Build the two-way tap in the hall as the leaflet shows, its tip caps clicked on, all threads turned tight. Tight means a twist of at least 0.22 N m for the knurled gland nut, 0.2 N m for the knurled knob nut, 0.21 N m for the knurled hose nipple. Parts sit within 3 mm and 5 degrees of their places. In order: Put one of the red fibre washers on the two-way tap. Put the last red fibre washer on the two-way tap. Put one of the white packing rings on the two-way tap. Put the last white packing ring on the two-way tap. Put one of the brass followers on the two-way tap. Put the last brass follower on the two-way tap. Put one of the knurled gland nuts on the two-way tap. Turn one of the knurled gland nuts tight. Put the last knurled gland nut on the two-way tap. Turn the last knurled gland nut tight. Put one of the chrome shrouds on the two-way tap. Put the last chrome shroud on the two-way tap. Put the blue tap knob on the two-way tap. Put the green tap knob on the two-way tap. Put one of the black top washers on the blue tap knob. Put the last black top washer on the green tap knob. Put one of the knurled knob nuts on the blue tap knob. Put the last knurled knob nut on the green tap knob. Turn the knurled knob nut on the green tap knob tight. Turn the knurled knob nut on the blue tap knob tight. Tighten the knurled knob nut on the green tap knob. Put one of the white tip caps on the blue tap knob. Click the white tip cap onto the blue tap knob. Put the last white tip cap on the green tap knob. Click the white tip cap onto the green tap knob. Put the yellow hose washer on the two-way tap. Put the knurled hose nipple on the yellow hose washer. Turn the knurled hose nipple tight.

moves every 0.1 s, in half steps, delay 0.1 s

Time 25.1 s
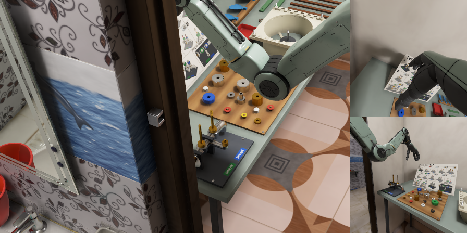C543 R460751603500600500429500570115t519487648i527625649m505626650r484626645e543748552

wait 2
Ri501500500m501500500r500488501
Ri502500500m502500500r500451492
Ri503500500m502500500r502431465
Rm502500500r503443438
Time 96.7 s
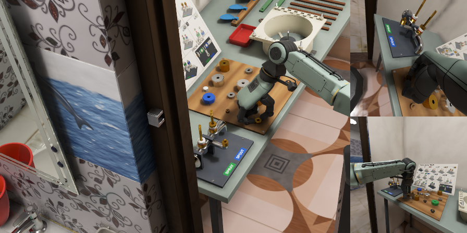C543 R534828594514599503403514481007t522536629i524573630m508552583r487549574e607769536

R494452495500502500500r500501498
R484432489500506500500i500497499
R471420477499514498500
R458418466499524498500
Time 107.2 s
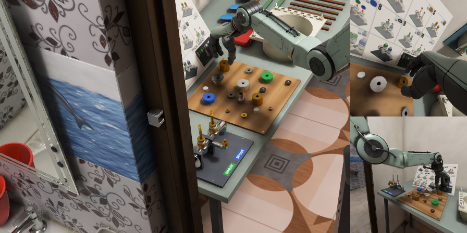C543 R512814665500600500440500580044t519525648i531588650m508588650r487549580e582753573

R499502498
R500512497
R502524496
R502528499
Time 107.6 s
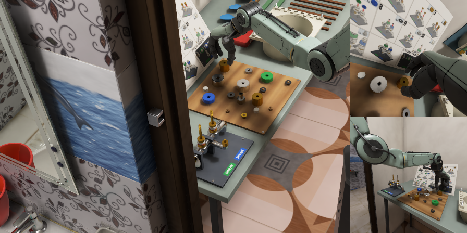C543 R511815665500600500440500580044t519525648i531588650m508588650r487549580e582753573

R500526500
R500520500
R500514500
R500506500
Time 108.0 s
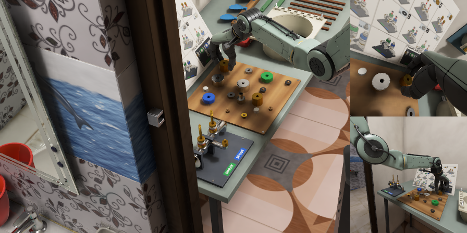C543 R512821664500600500440500580044t519525648i531588650m508588650r487549580e582753573

hold
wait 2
Rt500503500i500497500m500496500
R501500502t500505500i500495500m500495500
Rm500495500
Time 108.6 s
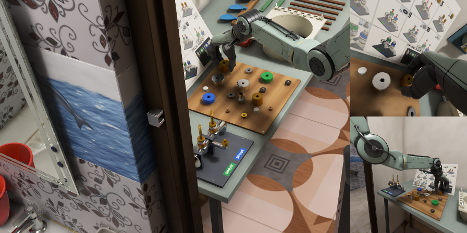C543 R512822664500600500440500580043t519525648i531587650m508587650r487549580e582753573

R500500500t500504500i500495500m500495500
Rt500503500i500495500m500495500
Rt500503500i500495500m500495500
Rt500499500i499500500m500499499
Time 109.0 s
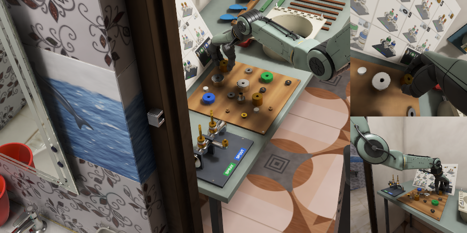C543 R512822665500600500440500580031t519530648i531580650m508580650r487549580e582753573

Rt501504499i499499499m500498498r500500499
Rt501510498i499496499m500496498r500500496
R500498500t501513497i500494498m500494498
R500490500i500494499r500500496
